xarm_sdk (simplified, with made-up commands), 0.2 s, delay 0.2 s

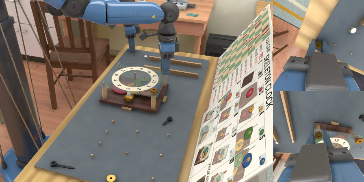R 609 31 102, 0 -1 -100, 34 -94 1, 31. L 374 324 23, 8 3 -100, 34 -94 0, 24. Base. Camera 822 -965 685, -26 79 -56, 95 31 0
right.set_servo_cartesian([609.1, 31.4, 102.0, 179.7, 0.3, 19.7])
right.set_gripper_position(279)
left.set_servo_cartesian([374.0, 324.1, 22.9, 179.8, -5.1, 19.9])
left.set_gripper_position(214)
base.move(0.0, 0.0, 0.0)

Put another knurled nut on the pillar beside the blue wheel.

right.set_servo_cartesian([607.9, 31.3, 109.3, 179.6, 0.3, 19.7])
left.set_servo_cartesian([374.3, 324.2, 30.1, 179.8, -5.1, 19.9])
left.set_gripper_position(0)
base.move(-0.1, 0.1, 0.0)
